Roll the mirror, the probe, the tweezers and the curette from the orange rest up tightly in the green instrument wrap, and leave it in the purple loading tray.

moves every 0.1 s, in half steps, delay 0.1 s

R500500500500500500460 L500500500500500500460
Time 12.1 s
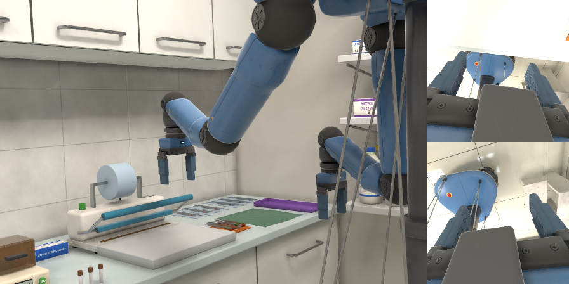C503 R587580618500600500570500572094e612546547 L471549614501600500569499572094e503511544

R484500501500496500460 L495506488500498500460
R462502503500488500460 L487516471500492500460
R438506503500480500500 L475530452501488501460
R414508504500474500460 L464540435501484501460
R400506500500470500460 L461546422500480500461
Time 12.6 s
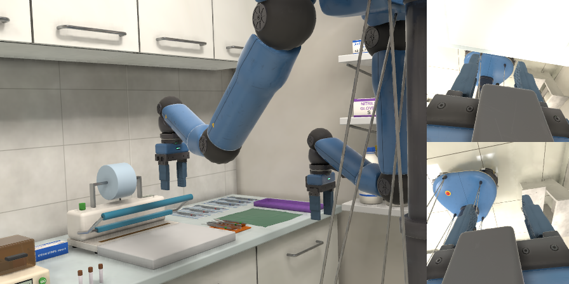C503 R577581619500600500561500579066e612547550 L467554606500600501564499577051e503516539

R397504492499470501468 L462548418500480500500
R397504483499470501500 L465546415501480501500
R399502476500472503500 L471544412501480501500
R401500469500472503500 L478540409501478501500
R401500461500472500500 L483538407501478501500
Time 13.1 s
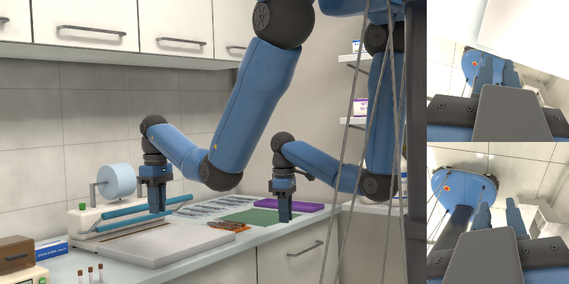C503 R548582615500600500537500593027e604547561 L457566583499600502548499588018e503530522

R404500452500472500500 L487536406501478501500
R407498447500472503500 L493534403500478500500
R413496441500474503500 L500530402500478500500
R419494436499476501500 L506526400501478501500
R425494433499476501500 L513522401500478503500
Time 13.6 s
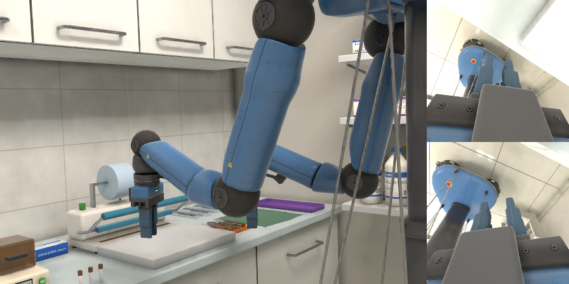C503 R522582601500600500511500599027e592545565 L455576556498600503528497596018e510540502

R431494433499476501500 L518518402500476503500
R444496443500482500500 L524514402501476501500
R461496460500488500500 L528512403500476500500
R477498478499492501500 L533508409500476500500
R492498491 L536504415500478503500
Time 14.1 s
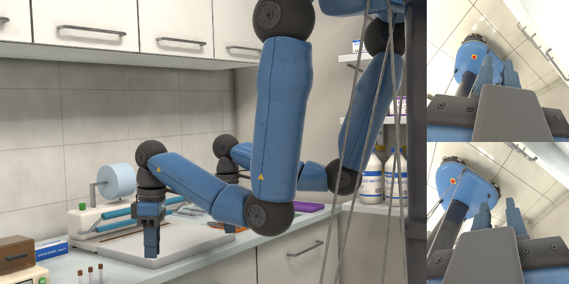C503 R507580586501600500494500600027e581542564 L462580528496600504505496600018e525546485

L533500432500482503500
L525500450500488500500
L512500472499494499500
L503500489
hold
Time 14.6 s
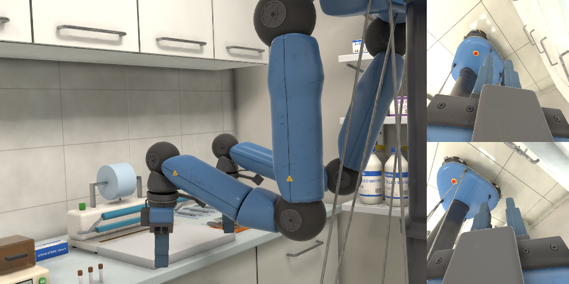C503 R507580585500600500493500600027e581542564 L468580514494600504493496600018e538547476

hold
hold
L501500501 B501499499
B504498495
B508496489
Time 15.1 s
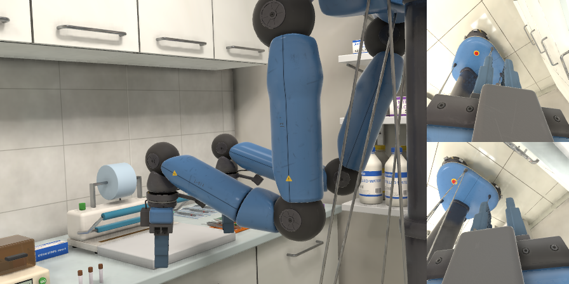C503 R507580586500600500494500600027e581542564 L468581515494600503494496600018e538547476

B512494484
B516492480
B520490475
B523488471
B526486467
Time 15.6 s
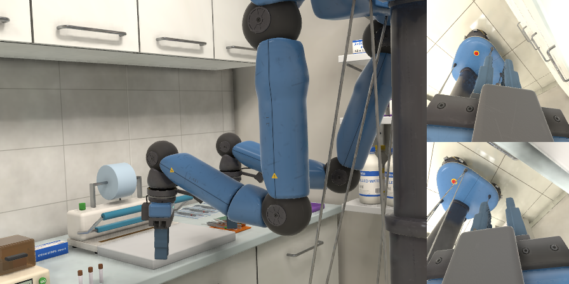C503 R511580603500600500502500600027e583542575 L466581536495600504503496600018e532547491

B528484463
B531483459
B533482457
B535481454
B536479452
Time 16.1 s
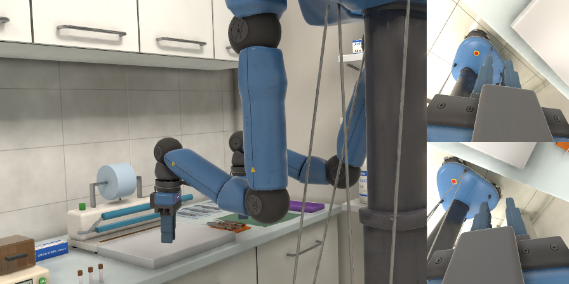C503 R521580630500600500516500599027e588542590 L467581570495600505517496599018e527547513

B538479451
B538479450
B538478449
B538478450
B538479450
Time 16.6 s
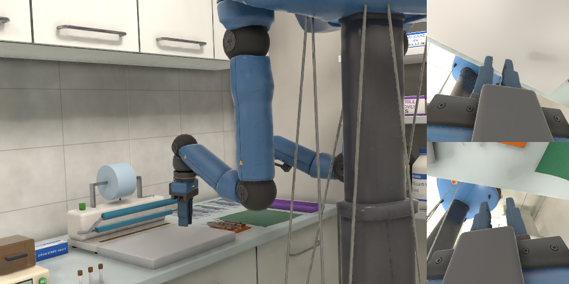C503 R541581663500600500535500594027e599542611 L477581615496600505535496593018e524547547

B537480451
B536480453
B534481456
B532483458
B530484461
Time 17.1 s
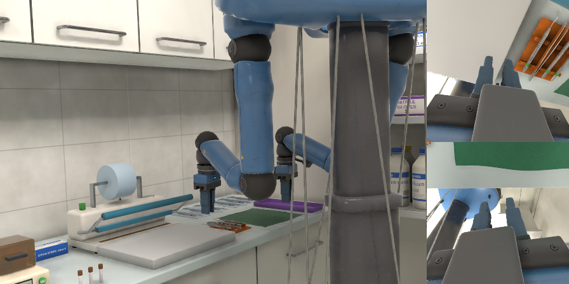C503 R568581693500600500553500585027e615542632 L495581659497600506553497585018e529547586

B527485464
B524487469
B521489473
B518491477
B514493481
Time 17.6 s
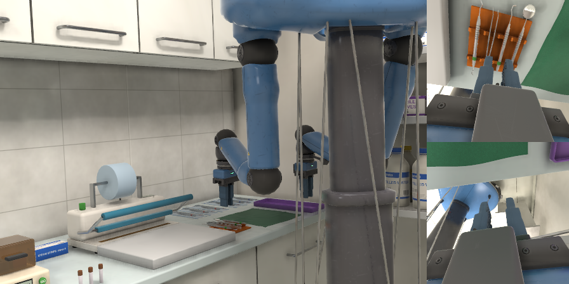C503 R585581707500600500562501579027e625542641 L509581681498600506562497578018e534547603

B510495487
B506497492
hold
hold
hold
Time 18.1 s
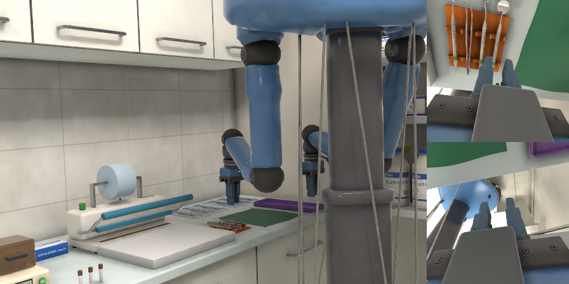C503 R591581711500600500565501576027e629542644 L514581687498600506565497576018e537547611

hold
hold
hold
hold
R500510500e500510500 L500510500e500510500
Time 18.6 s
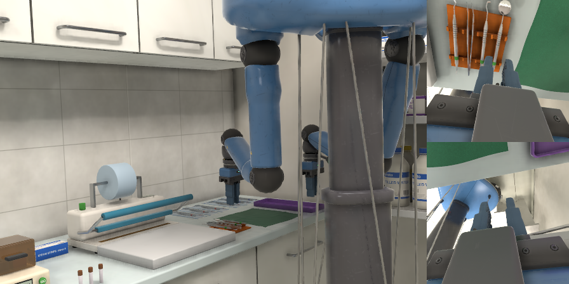C503 R590581711500600500565500576027e629542644 L513581687498600506565496576018e537547611

R499526499e500528500 L499526499e500528500
R500538497e500540500 L500538497e500540500
R500538500e500540500 L500538500e500540500
R501528501e500530500 L501528501e499530501
R500512500e500514500 L500512500e500514500
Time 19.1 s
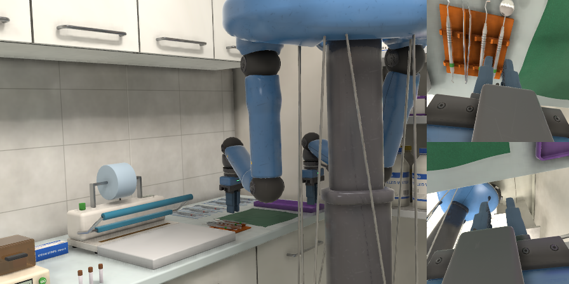C503 R590589711500600500565500576027e629549644 L513589687498600506565496576018e537554611

hold
hold
hold
hold
L503514500496500498500
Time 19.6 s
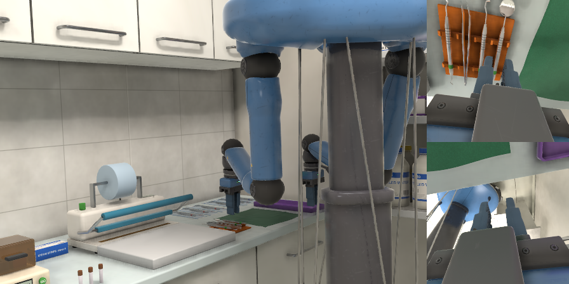C503 R590589711500600500565500576027e629551644 L513590687498600506565496576018e537556611

L504526499492500497500
L504528499490500498500
L504526499493500498500
L501524499
L501520499
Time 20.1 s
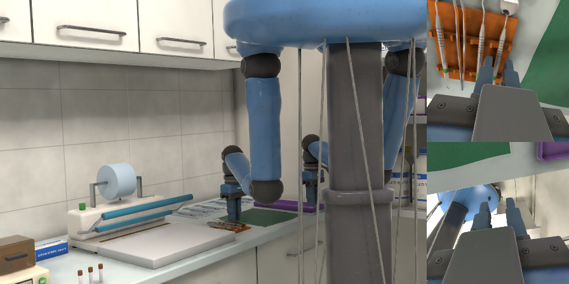C503 R590590711500600500565500576027e629551644 L514597687500600500565500576018e537556612

hold
L500502500
hold
hold
L500500500500500500482
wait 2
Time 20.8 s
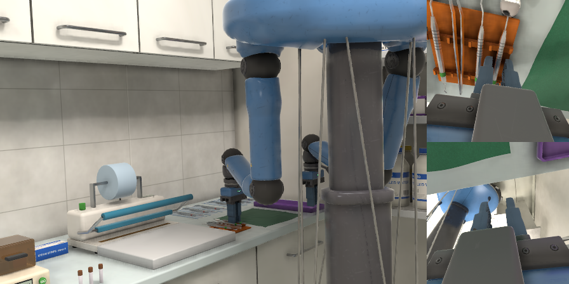C503 R590590711500600500565500576027e629551644 L514598687500600500565500576018e537556611

hold
hold
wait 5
L500496500
L504480504
L512464516
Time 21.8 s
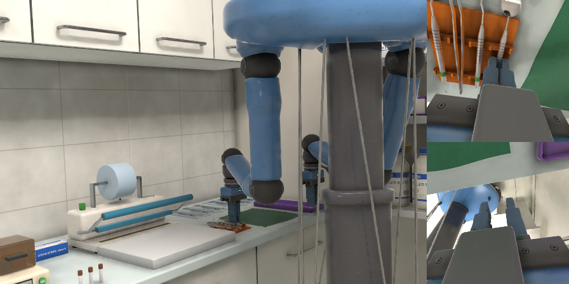C503 R590590711500600500565500576027e629551644 L515597687500600500565500576007e536556612

L531474542
L551494567
L560502580500502500500
L563502583
L563502583501502499500
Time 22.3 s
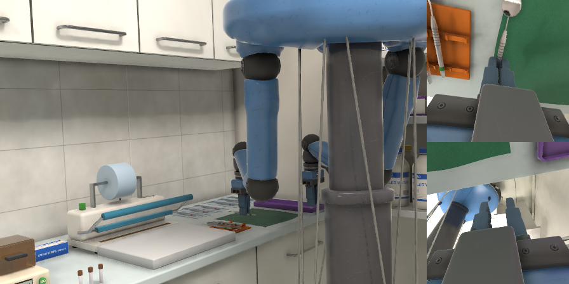C503 R590590711500600500565500576027e629551644 L526594702500600499565501576007e535556624

L563502583501502499500
L563502583501502499500
L563502583501502499500
L560502578
L555502572501502499500
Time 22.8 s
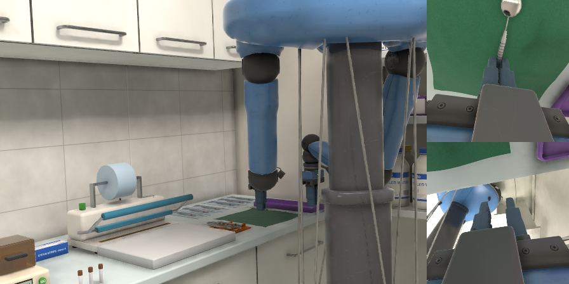C503 R590590711500600500565500576027e629551644 L544595725500600499567500575007e537551645

L540510553
L524520532
L509528513
L501528504
L499518499
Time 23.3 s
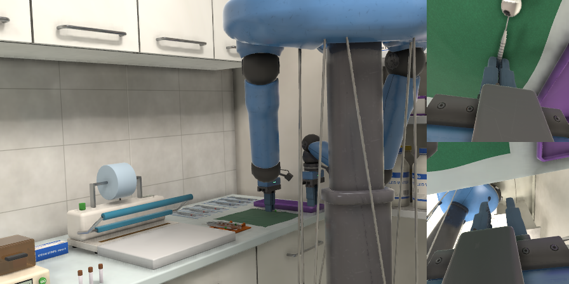C503 R590590711500600500565500576027e629551644 L552600736500600500567500574007e541546657

hold
hold
hold
L500498500500502500511
hold
hold
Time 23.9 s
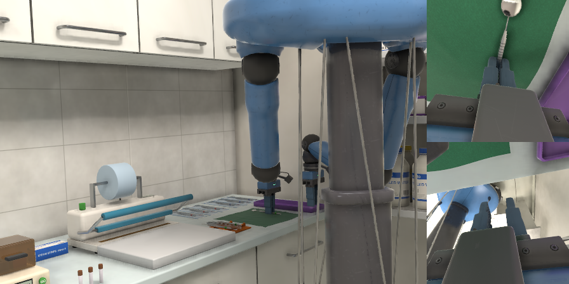C503 R590590711500600500565500576027e629551644 L552601736501600500568500574007e541546656

L500500500
hold
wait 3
L499488499
L499466499500500503500
L487458482
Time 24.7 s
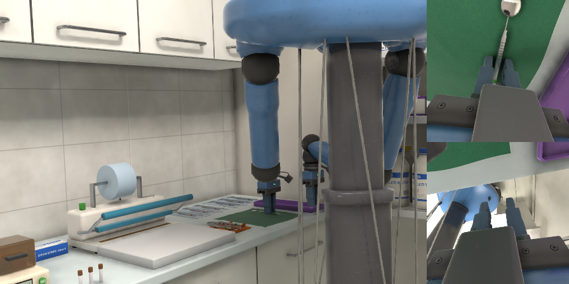C503 R590590711500600500565500576027e629551644 L551599736500600500568500574018e541546657

L466466455
L449480433500498500500
L440490422
L435496418501498501500
L438496418501498501500
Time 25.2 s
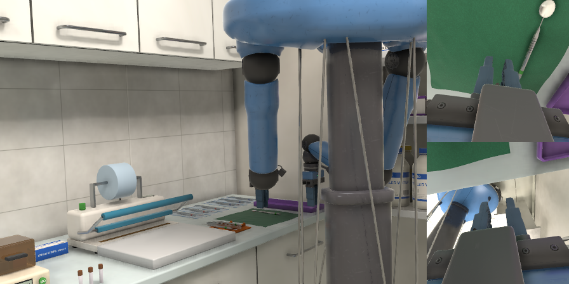C503 R590590711500600500565500576027e629551644 L540593721500600501567500574018e536552640

L438496418
L440498420501498501500
L440498420
L438498421
L440498422499498501500
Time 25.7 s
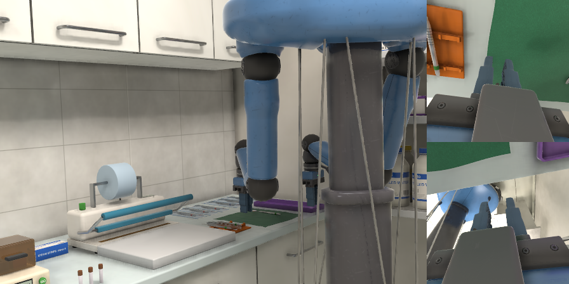C503 R590590711500600500565500576027e629551644 L524592700499600503566498575018e535556623

L444498427
L453498440501498501500
L466498455
L480500472
hold
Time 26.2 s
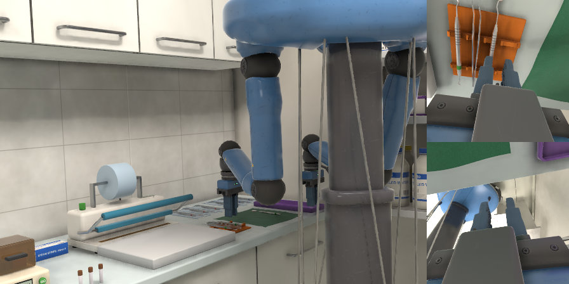C503 R590590711500600500565500576027e629551644 L511591682499600504565498576018e538556609

L497500500
hold
hold
L500514500497500500500
L501528499496498498500
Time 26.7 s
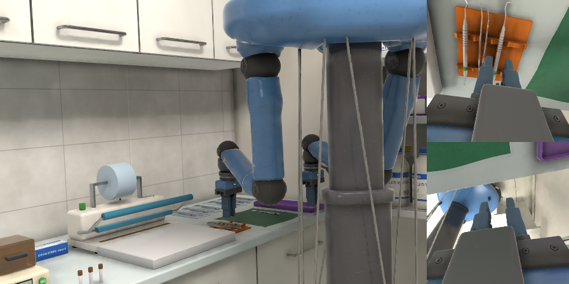C503 R590590711500600500565500576027e629551644 L509591681498600503565499576018e538556608

L501532499496498498500
L500530500496500498500
L500518500
hold
hold
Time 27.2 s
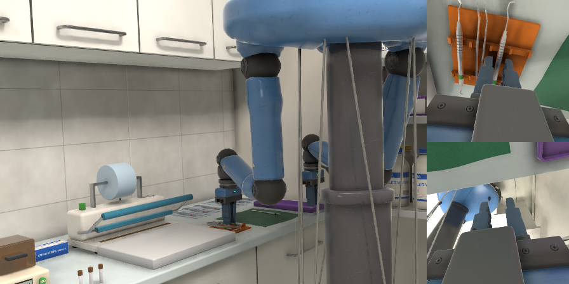C503 R590590711500600500565500576027e629551644 L510598681500600500564500576018e538556608

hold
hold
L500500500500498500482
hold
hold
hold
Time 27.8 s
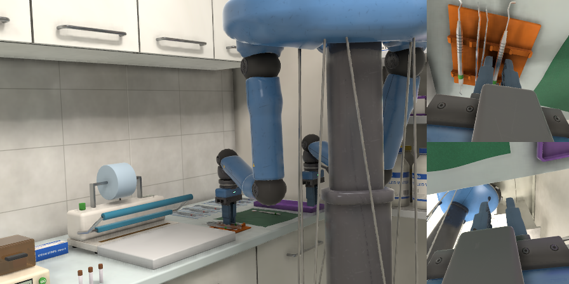C503 R590590711500600500565500576027e629551644 L510598681500600500564500577016e538556608

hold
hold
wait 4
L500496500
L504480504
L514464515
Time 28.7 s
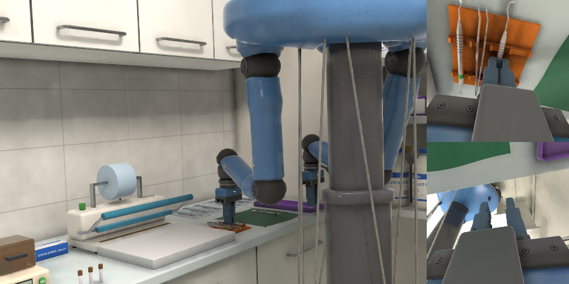C503 R590590711500600500565500576027e629551644 L510597682500600500564500577007e538556609

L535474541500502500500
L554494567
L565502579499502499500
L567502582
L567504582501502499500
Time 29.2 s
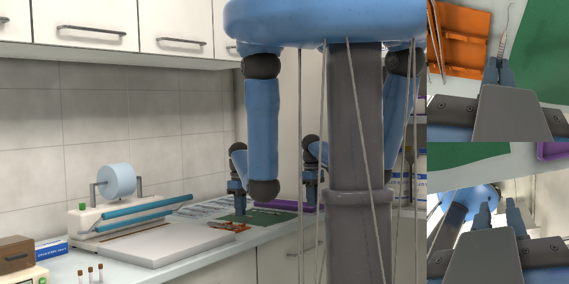C503 R590590711500600500565500576027e629551644 L524594699499600499565501576007e535556623

L569504581501502499500
L569502581501502499500
L567502582501502499500
L565502579501502499500
L559504570501502499500
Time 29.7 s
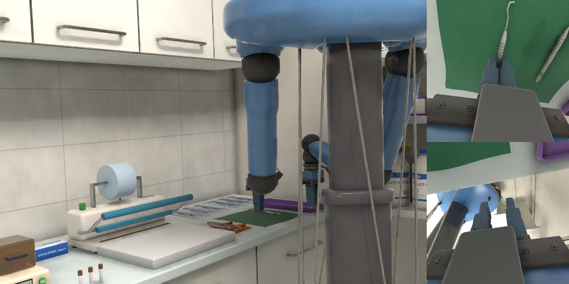C503 R590590711500600500565500576027e629551644 L541595719500600499566501575007e537553639

L545512551
L527520532
L511526515
L503528503
L500518500
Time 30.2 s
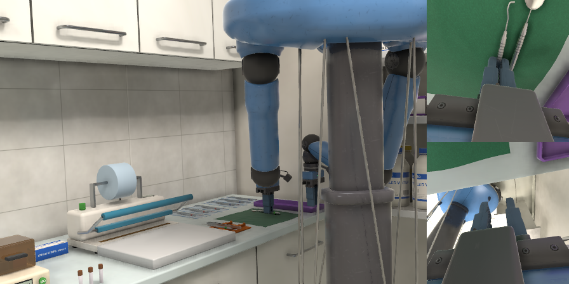C503 R590590711500600500565500576027e629551644 L550600729500600499567500574007e540549651

L500506500500502500500
hold
hold
L499498499500500500511
hold
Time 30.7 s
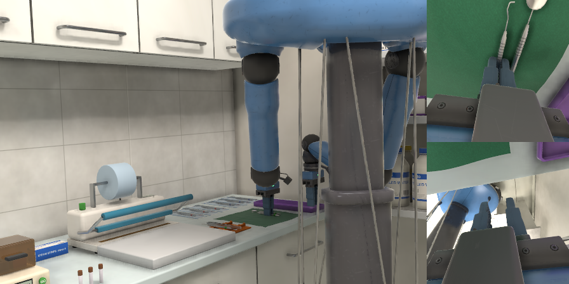C503 R590590711500600500565500576027e629551644 L550602729500600499567500574007e540549650

hold
hold
hold
hold
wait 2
L500496500
